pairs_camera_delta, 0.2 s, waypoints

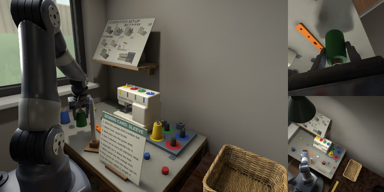R -340 111 867, -17 85 51, -86 13 -50, 50. Base. Camera 520, 4 -94 -33

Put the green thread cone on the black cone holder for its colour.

position x=+72 y=-47 z=-38 rotation rx=-6.3 ry=+6.4 rz=-0.7 grip=-6 | base forward=+0 left=+0 turn_left=+0.0
